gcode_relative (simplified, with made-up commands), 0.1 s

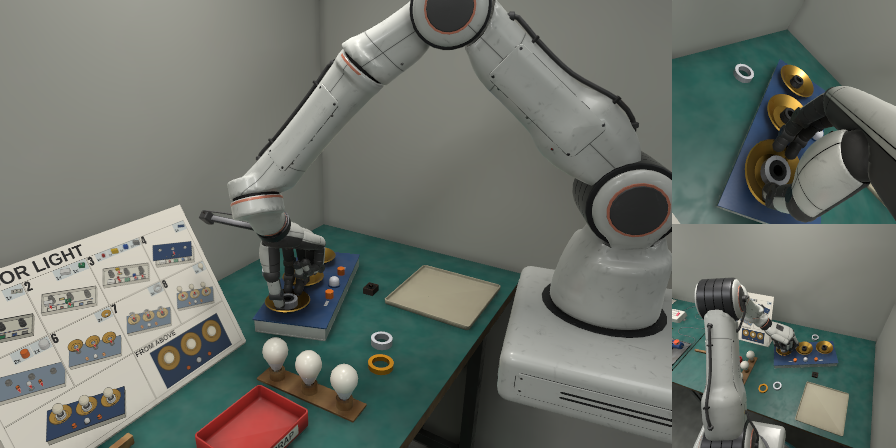R 635 -21 66, 0 0 -100, 7 -100 0, 45, tips 21 33 177, 33 99 178, 9 100 178, -14 57 94, -30 55 84. Base. Camera 151 775 594, 39 -84 -37, -91 -41 -1

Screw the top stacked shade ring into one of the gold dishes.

G91 G1 X0.3 Y0.2 Z0.1 A-0.1 B0.1 C10.6 S38.9
M100 (thumb) 0.2 2.9 0.0
M100 (index) -0.1 -3.0 -0.1
M100 (middle) 0.0 -2.8 -0.1
